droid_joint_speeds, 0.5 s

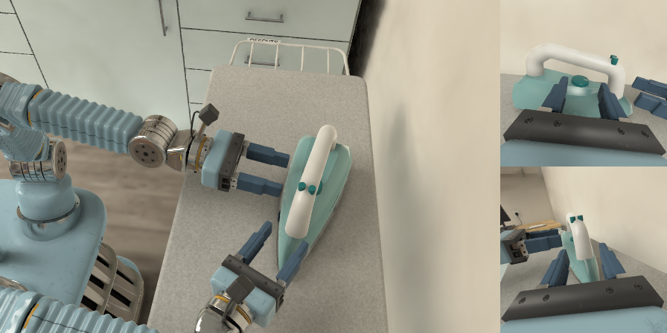R joints -11 31 -22 59 82 70 85, 690 -128 971, 48 88 0, 88 -48 5, 54. L joints -79 40 -72 86 28 -1 170, 673 -2 976, 99 -14 -8, -14 -99 -1, 54. Torso joints 240. Camera 661 -471 1574, -5 63 -78, 99 11 2

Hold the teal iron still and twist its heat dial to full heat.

[-0.02, 0.05, 0.02, -0.01, 0.02, -0.05, -0.03, 0.43, 0.16, 0.00, 0.13, -0.09, -0.01, -0.01, -0.02, 0.43, 0.000]
